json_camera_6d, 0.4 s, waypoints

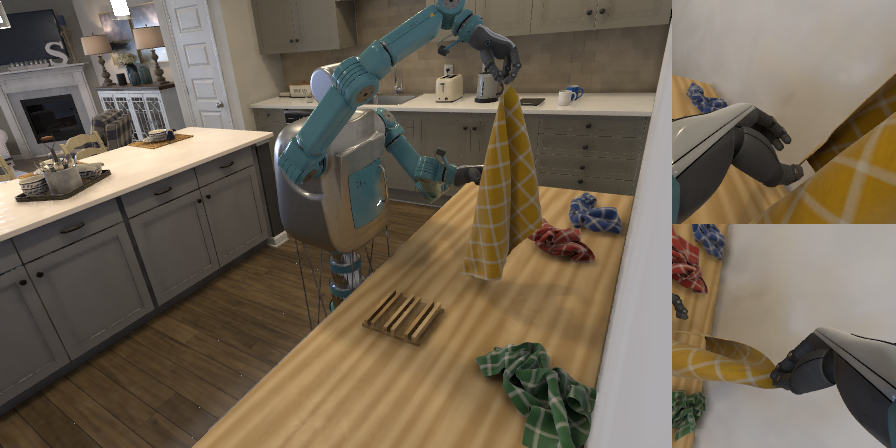R 394 -334 998, 8 96 -26, 100 -8 3, 0, tips 14 44 124, 22 48 125, 5 48 125. L 457 -104 1176, 46 52 -72, -89 29 -36, 35, tips 15 -22 125, 21 -72 125, 4 -72 125. Base. Camera 1616, -11 -90 -43
{"right": {"position": [0.394, -0.334, 0.998], "rotation": [-0.011, 0.261, 0.965, 0.996, -0.079, 0.033], "gripper": 0.000, "thumb": [0.014, 0.044, 0.124], "index": [0.022, 0.048, 0.125], "middle": [0.005, 0.048, 0.125]}, "left": {"position": [0.457, -0.104, 1.176], "rotation": [-0.023, -0.807, -0.590, -0.890, 0.286, -0.356], "gripper": 0.035, "thumb": [0.015, -0.022, 0.125], "index": [0.021, -0.072, 0.125], "middle": [0.004, -0.072, 0.125]}, "base": [0.000, 0.000, 0.000]}

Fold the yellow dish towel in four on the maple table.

{"right": {"position": [0.394, -0.334, 0.998], "rotation": [-0.017, 0.260, 0.965, 0.997, -0.072, 0.037], "gripper": 0.000, "thumb": [0.017, 0.062, 0.117], "index": [0.020, 0.037, 0.120], "middle": [0.005, 0.042, 0.122]}, "left": {"position": [0.469, -0.095, 1.156], "rotation": [-0.024, -0.807, -0.590, -0.890, 0.286, -0.355], "gripper": 0.036, "thumb": [0.015, -0.021, 0.125], "index": [0.021, -0.072, 0.125], "middle": [0.004, -0.072, 0.125]}, "base": [0.000, 0.000, 0.000]}
